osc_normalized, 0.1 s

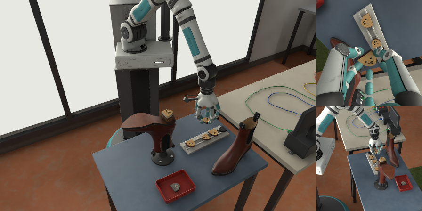R 479 346 175, 11 8 -99, -57 82 1, 51, tips 0 -34 146, 26 -7 151, 20 27 147, -20 27 147, -26 -6 150. Base. Camera 1348 49 951, -79 5 -62, 7 100 0

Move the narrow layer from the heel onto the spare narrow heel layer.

[-0.016, 0.052, -0.100, -0.052, 0.044, 0.018, 0.35, 0.000, 0.000, 0.000, 0.000, 0.000, 0.000, 0.000, 0.000, 0.000, 0.000, 0.000, 0.000, 0.000, 0.000, 0.000, 0.000, 0.000, 0.000]
